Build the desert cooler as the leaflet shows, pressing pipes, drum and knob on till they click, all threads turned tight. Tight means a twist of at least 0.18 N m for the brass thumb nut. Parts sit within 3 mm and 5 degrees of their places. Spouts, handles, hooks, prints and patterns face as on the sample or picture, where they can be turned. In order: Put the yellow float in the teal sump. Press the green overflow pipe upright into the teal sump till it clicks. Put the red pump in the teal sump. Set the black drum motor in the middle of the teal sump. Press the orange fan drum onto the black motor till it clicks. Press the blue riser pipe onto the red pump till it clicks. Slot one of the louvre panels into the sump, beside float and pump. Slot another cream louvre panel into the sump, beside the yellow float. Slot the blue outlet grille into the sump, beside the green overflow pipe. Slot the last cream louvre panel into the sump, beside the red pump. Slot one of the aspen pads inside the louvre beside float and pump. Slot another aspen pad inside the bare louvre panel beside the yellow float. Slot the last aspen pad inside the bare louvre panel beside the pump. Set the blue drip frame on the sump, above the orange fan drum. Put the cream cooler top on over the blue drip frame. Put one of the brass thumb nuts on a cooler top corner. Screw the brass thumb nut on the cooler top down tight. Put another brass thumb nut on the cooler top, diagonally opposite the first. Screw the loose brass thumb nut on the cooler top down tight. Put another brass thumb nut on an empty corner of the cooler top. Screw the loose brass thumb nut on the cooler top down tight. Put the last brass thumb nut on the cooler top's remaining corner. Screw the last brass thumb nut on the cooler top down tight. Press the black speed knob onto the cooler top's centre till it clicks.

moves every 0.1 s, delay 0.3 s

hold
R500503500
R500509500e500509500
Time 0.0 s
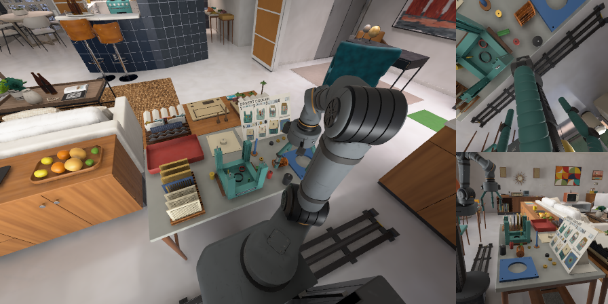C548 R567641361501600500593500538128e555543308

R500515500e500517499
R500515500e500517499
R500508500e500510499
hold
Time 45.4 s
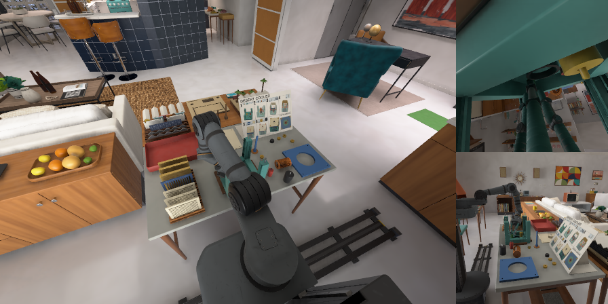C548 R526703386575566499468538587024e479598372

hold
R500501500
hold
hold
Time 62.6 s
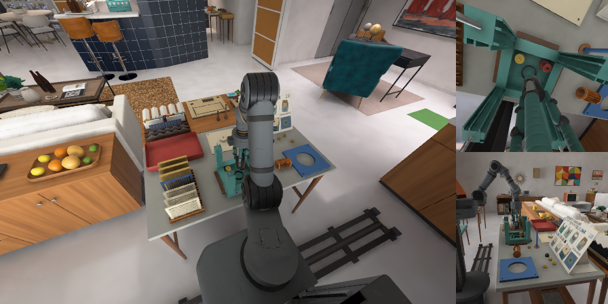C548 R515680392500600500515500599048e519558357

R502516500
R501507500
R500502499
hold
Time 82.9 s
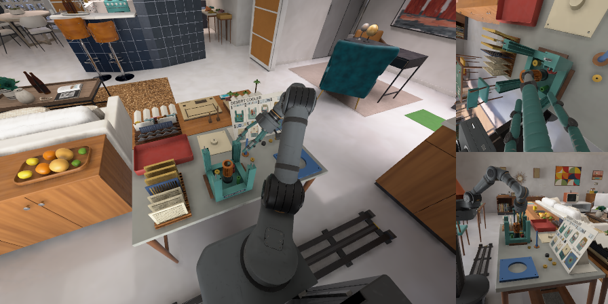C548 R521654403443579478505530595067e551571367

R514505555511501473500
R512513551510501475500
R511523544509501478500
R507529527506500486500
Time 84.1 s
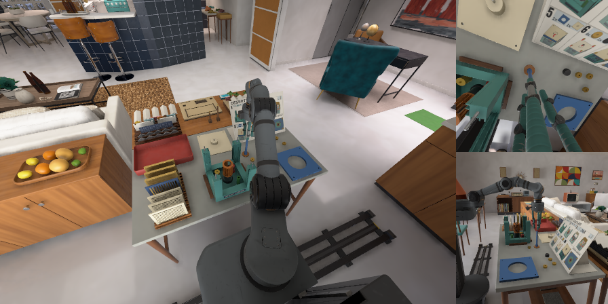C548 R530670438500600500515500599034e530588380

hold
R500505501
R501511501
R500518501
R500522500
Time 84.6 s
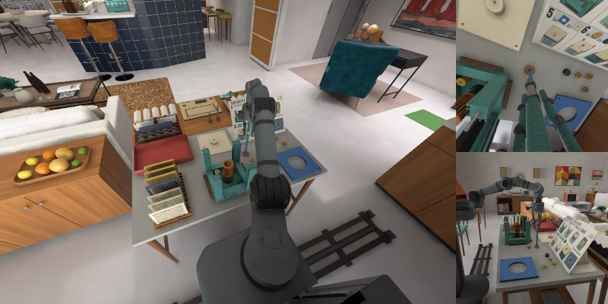C548 R530671438500600500515500599034e530588380

R500522500
R500519501
R500519500
R500518500
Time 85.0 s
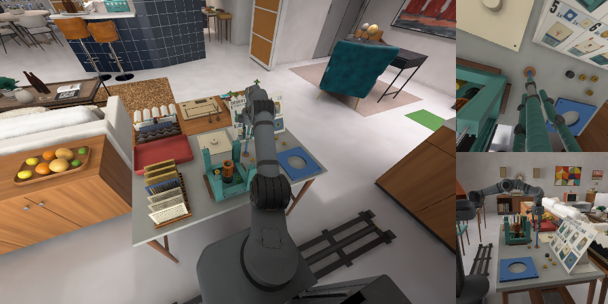C548 R530680438500600500515500599034e530591381

R500514500
R500509501
R500505500
hold
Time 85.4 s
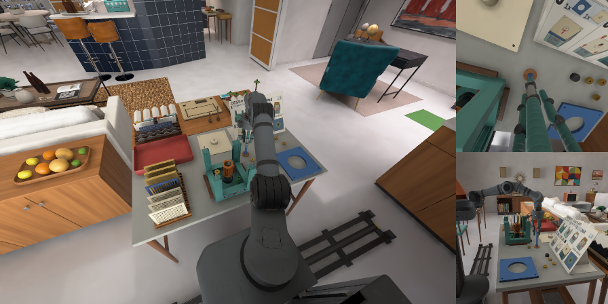C548 R530687438500600500515500599034e530595382

hold
hold
R500500500500500500466
hold
hold
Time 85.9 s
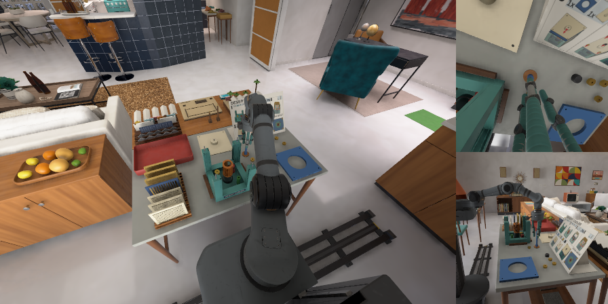C548 R530688438500600500515500599034e530595382

hold
hold
hold
hold
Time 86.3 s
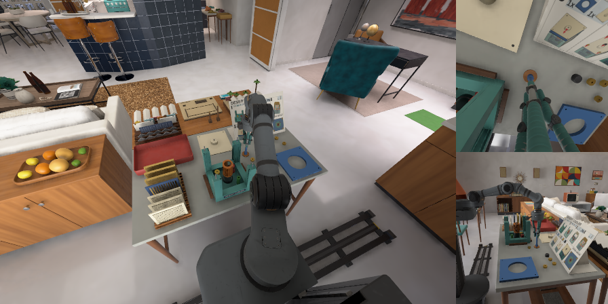C548 R530688438500600500515500599014e530595382

hold
R500496500
R500489500
R500478499
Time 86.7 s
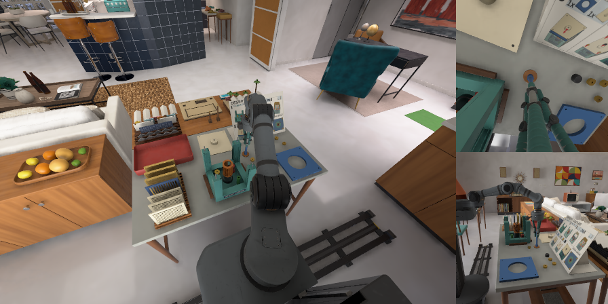C548 R530688438500600500515500599013e530596382

R500464498
R499455492
R497452481
R495458469
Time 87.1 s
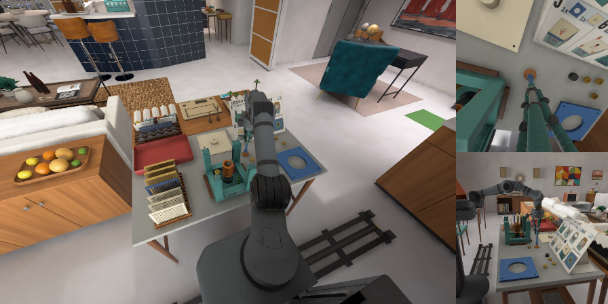C548 R530679438500600500515500599012e530590380

R494468458
R492481450
R492491446
R488497446
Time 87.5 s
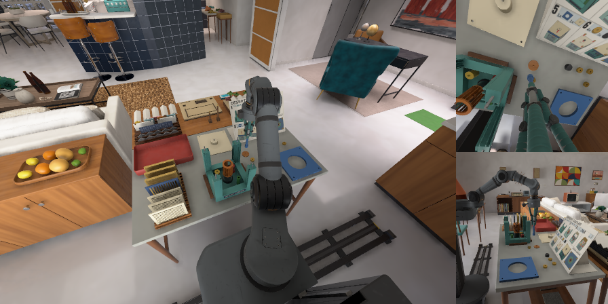C548 R528661426500600501515499599012e530570369

R482500448
R471502462
R459505485498500499500
R460512502
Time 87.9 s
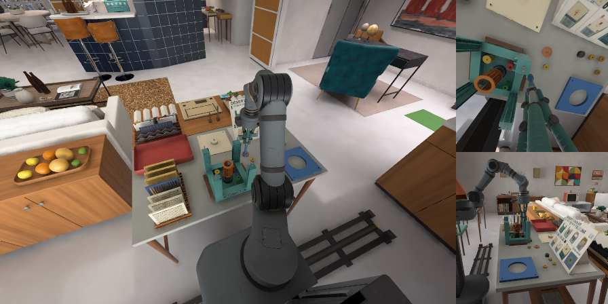C548 R522658404499600501515499599012e528554352

R472521507
R488522505
R497516502
R500510500
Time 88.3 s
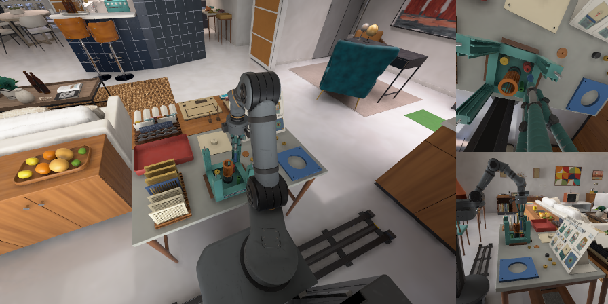C548 R508664401501600499515501599012e518556354

hold
hold
hold
hold
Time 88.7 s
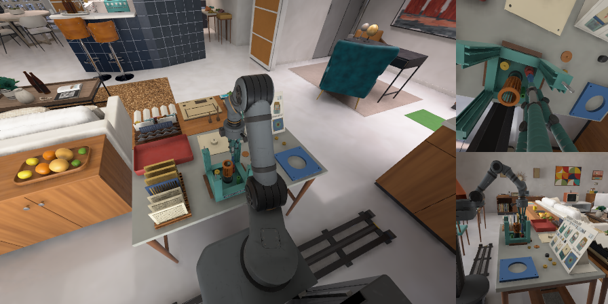C548 R506669401500600500515500599012e517558356

hold
R499501501
R498502501
R499504501
R500505500
R500506500
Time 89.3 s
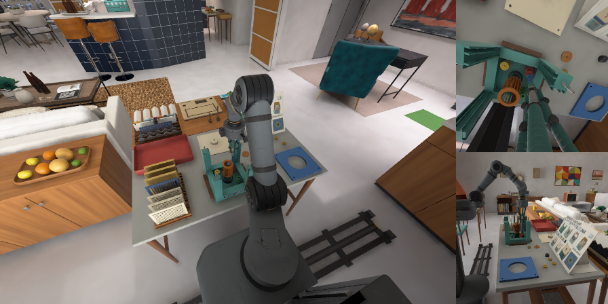C548 R506669402500600500515500599012e517558357

R500505500
R500503500
hold
hold
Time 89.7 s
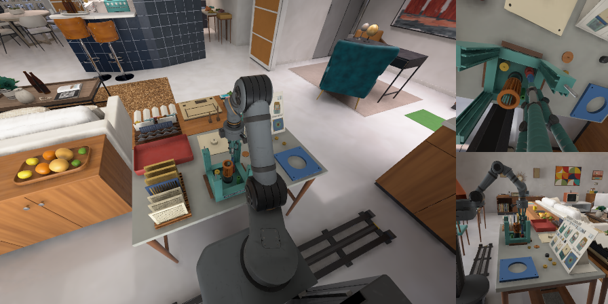C548 R506671402500600500515500599012e516559358

hold
R500502500
R500504500
R500504500
R500503500
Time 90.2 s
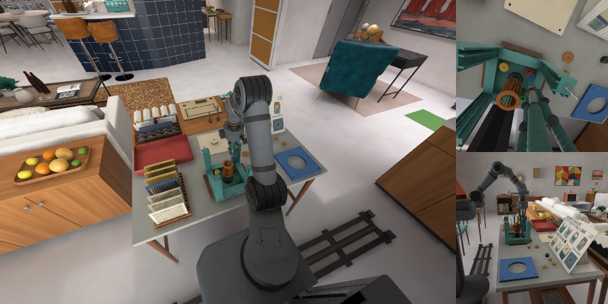C548 R506672402500600500515500599012e516560358

hold
hold
hold
R500501500
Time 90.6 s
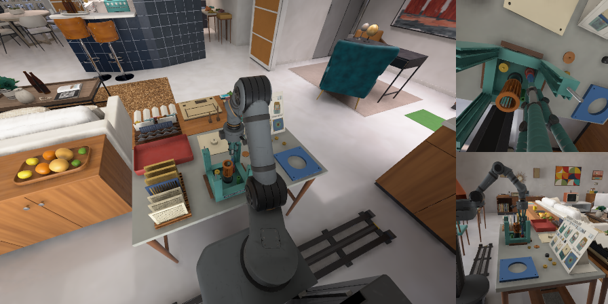C548 R506673402500600500515500599012e516560359

R500502500
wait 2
R500504500499500499500
R500507500
R501509500
R501512500
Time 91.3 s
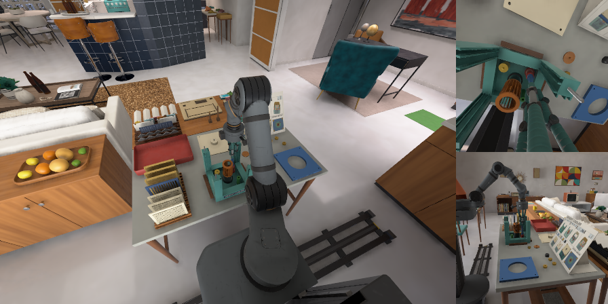C548 R506673402500600500515500599012e516561359

R501513500
R501514500
hold
hold
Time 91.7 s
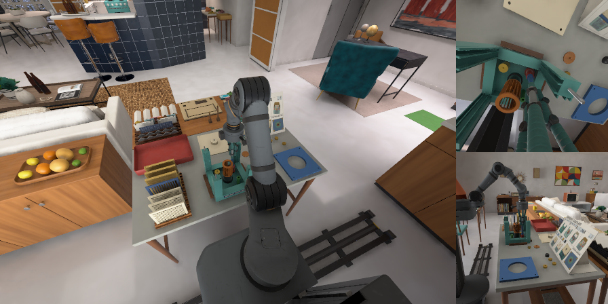C548 R506674403500600500515500599012e516561361

R501515500
R501516500
hold
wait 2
R501511500
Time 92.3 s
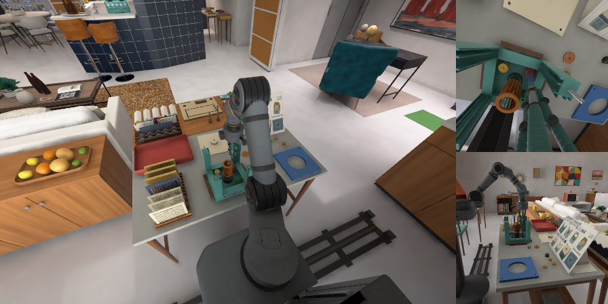C548 R506674403500600500515500599012e516561361

R501506500
R501503500
R501501499
R501501499
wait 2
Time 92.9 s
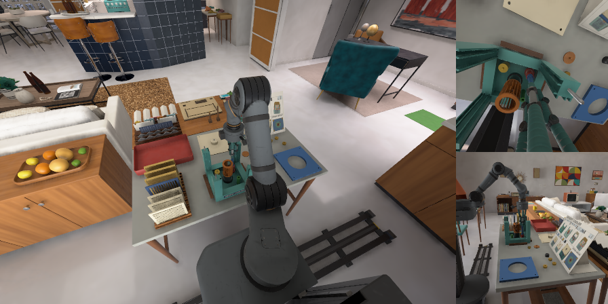C548 R506673402500600499515501599012e516560359

R500501500499500500520
hold
hold
hold
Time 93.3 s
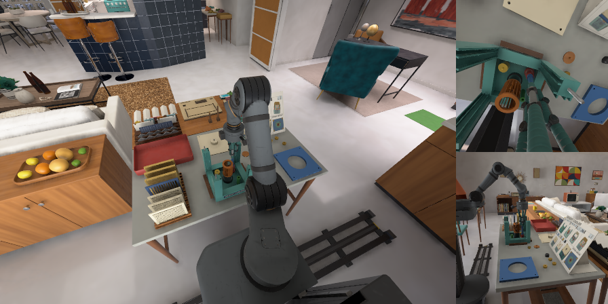C548 R506674402500600499515501599013e516561359

hold
hold
R500496500
R500489500
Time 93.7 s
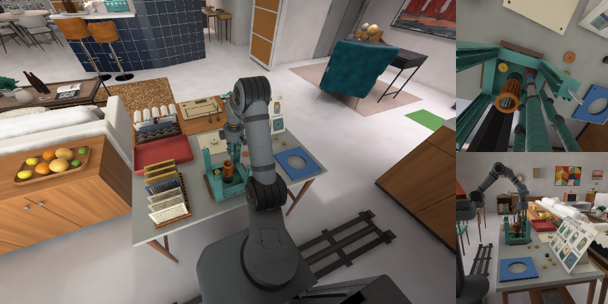C548 R506674402500600499515501599032e516561359

R500480500
R500472500500501500500
R499466498500507500500
R496463495500515500500
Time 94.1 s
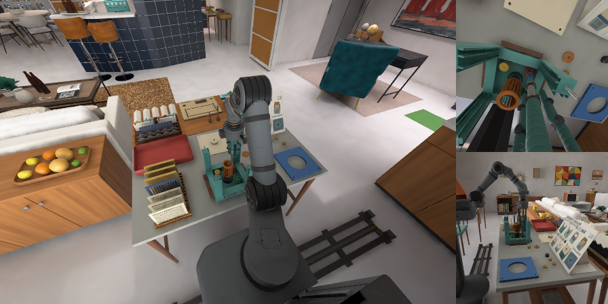C548 R506669402500600499515501599032e517559357

R489470489500523500500
R479484479500530500500
R472496471499533499500
R468502467499533499500
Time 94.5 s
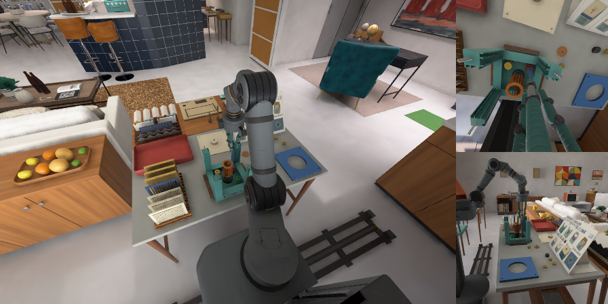C548 R504654400500600500535500594032e516553349

R466505466499533500500
R465507464500534500500
R465508463500534500500
R464508463499534500500
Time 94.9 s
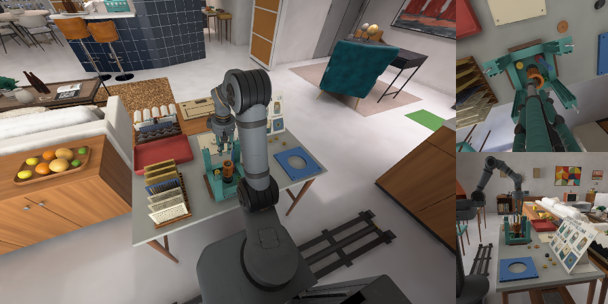C548 R490654386500600500576500565032e509549339

R465508464499533500500
R465509464500533500500
R465509463500533500500
R464508462499534500500
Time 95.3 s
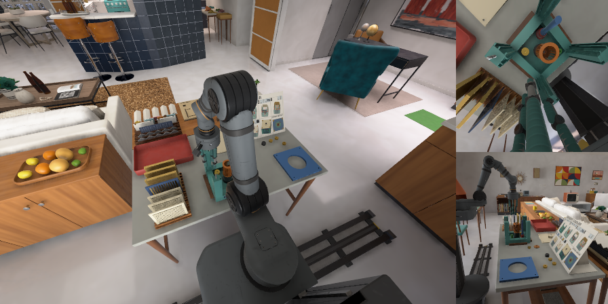C548 R475657370500600500598500520032e498547330

R464508463499534500500
R465508464500534500500
R465509463500534500500
R464508463500533500500
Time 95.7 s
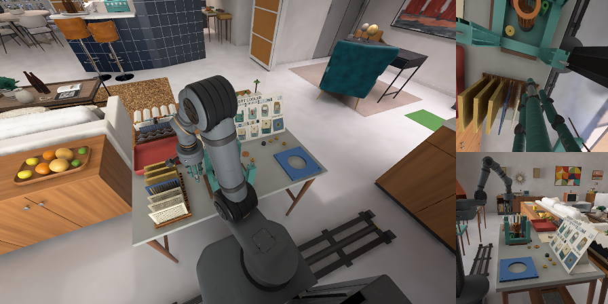C548 R459661354500600500595500470032e487546321

R464508463500533500500
R465508464500533500500
R469510469500530501500
R476513475500523501500
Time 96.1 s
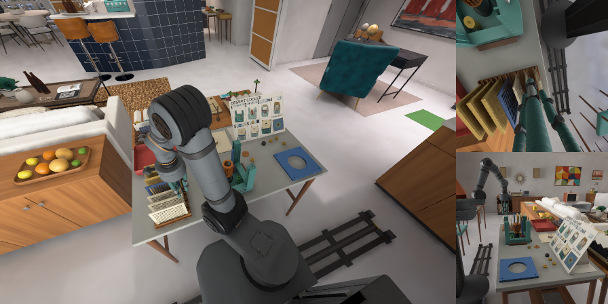C548 R443665337501600500568500427032e474548312

R484514484500515500500
R493513494500507500500
R499509499
hold
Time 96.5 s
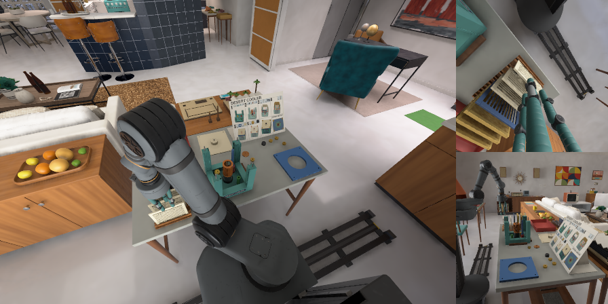C548 R432670326501600500539500408032e463550307

hold
hold
hold
R498506502
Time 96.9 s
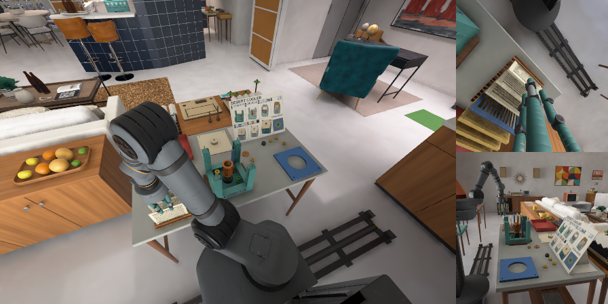C548 R432673326500600500537500407032e462551307

R496513504
R496518504
R498520502
R500517500
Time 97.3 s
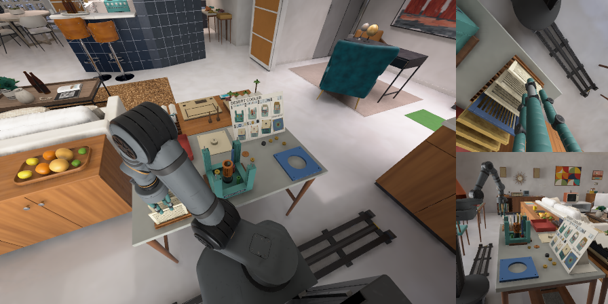C548 R431675326500600500538500407032e459553309

R500512499
R500506500
R500502500
hold
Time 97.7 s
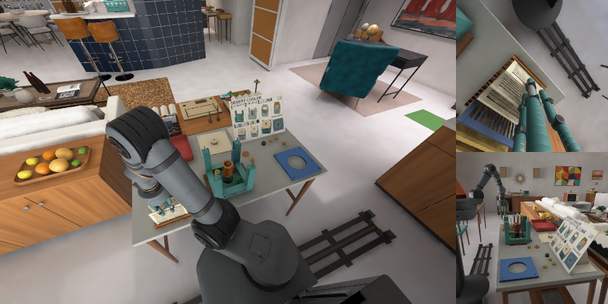C548 R431683327500600500538500407032e454557312

hold
R500500500500500500468
hold
hold
hold
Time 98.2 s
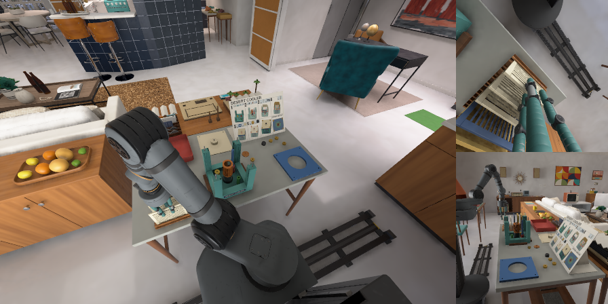C548 R431683327500600500537500407032e454557312

hold
hold
hold
hold
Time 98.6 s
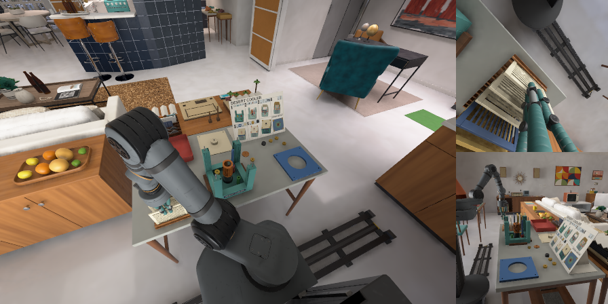C548 R431683327500600500537500407012e454557312

R500496500
R500489500
R500478500
R500465500
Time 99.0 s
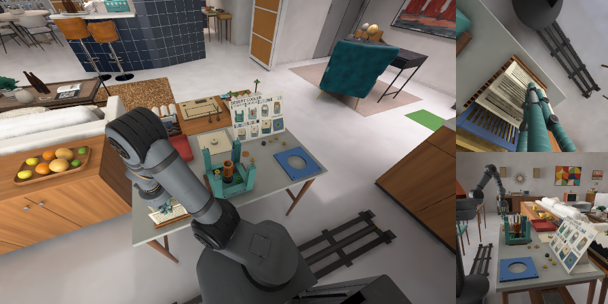C548 R431683327500600500537500407011e454557312

R500455499
R500449499
R500446500499500500500
R500445500
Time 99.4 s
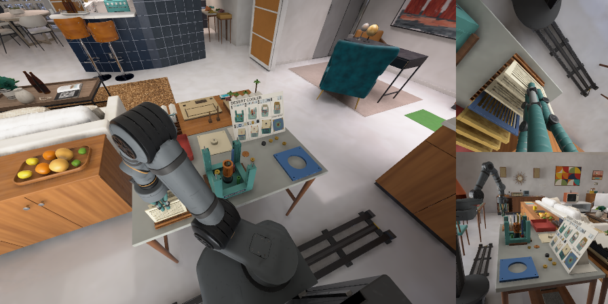C548 R431668327500600500537500407011e464550306

R502447502499498500500e527492493
R504447506500493500500
R510455514500485499500
R516468523500476499500
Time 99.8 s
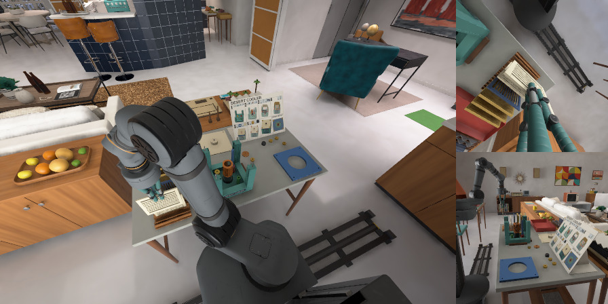C548 R431645327499600500538500408011e477545300

R520481530500469500500
R521490532499467500500
R522494532500467500500
R521496531500467500500
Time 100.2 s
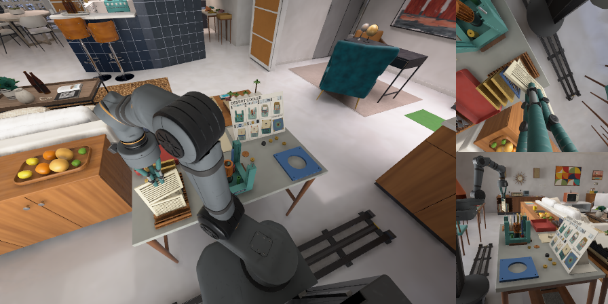C548 R437629336500600500566501425011e486544303

R521496530500467500500
R521495531501467500500
R522495531501467500500
R521495530500467500500
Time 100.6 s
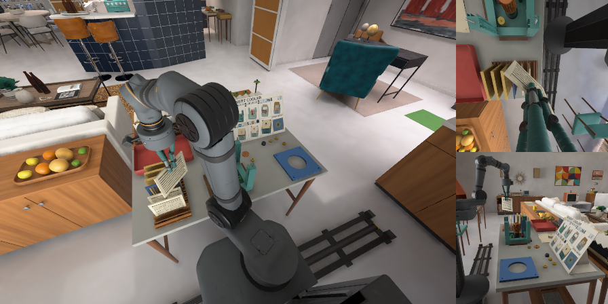C548 R447627350500600499594500466011e491544312

R521495531500467500500
R521495531501467500500
R521495531501467500500
R521495530500467500500
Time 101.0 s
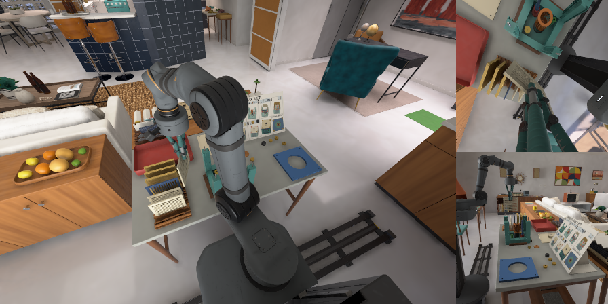C548 R456625363500600499599500515011e495545320

R521496531500467500500
R521496531501467500500
R521495530501466500500
R521495530500467500500
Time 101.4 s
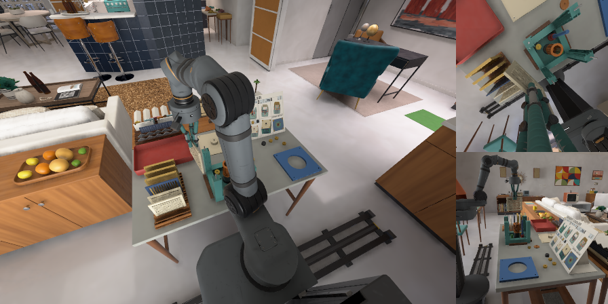C548 R465623377501600499579500561011e499546329

R521495531500467500500
R521495531500467501500
R521495530501467500500
R521495530501467500500
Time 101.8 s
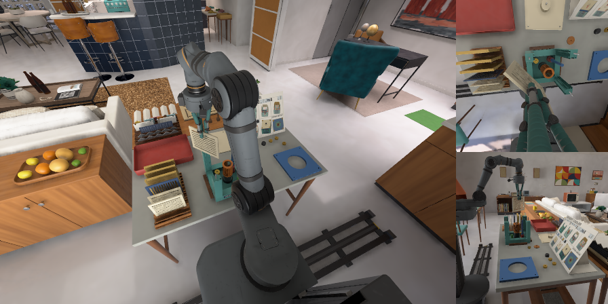C548 R475621390501600499540500592011e503550339

R521499530501467500500
R520505531501467500500
R516514525500473500500
R510524515500484500500
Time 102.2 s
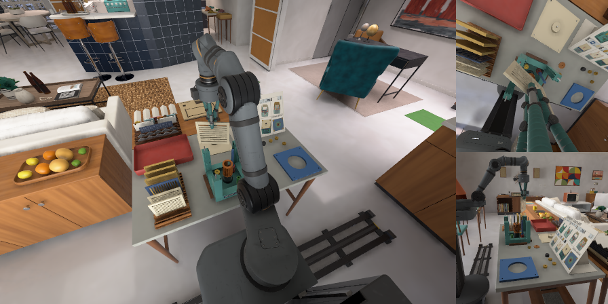C548 R484619403501600500491500600011e506555350

R505525507501492500500
R501518501
R499509499
hold
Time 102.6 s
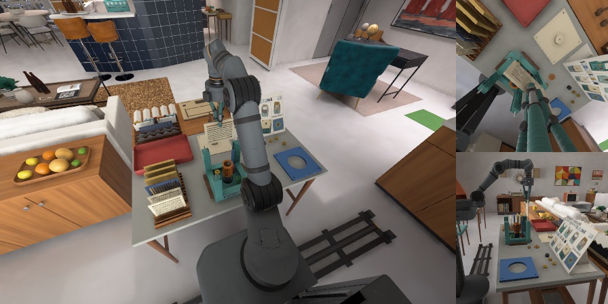C548 R489628411501600499464501593011e509559356

R500500500
hold
hold
hold
R500503501
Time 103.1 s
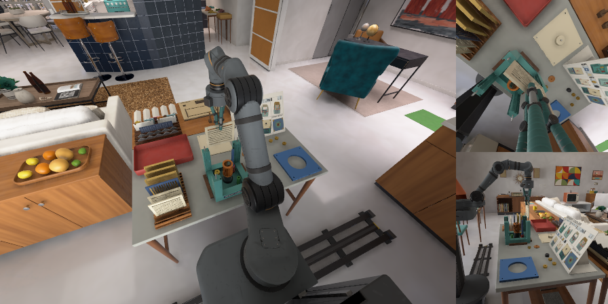C548 R489631411501600500463500593011e509559355

R501507502
R501508501
R500506501
R500507500
R500509500
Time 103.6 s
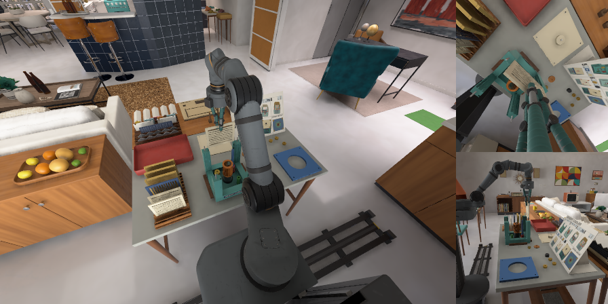C548 R490633411501600500463500593011e509559356

R500506500
R500502500
hold
hold
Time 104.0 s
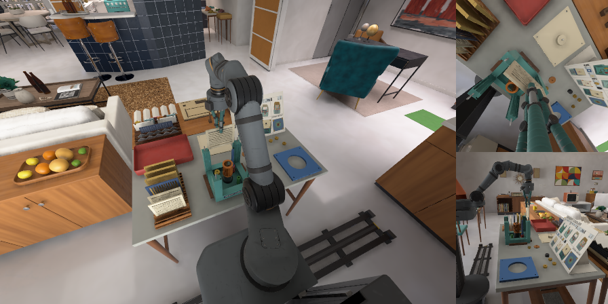C548 R489636411501600500463500593011e509559356

R500505500
R500512500
R501523500
R501531500
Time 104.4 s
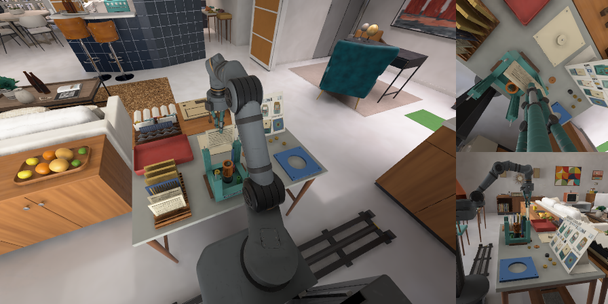C548 R489637411501600500463500593011e509559356

R501536500
R501538501
R501538501
R501537501
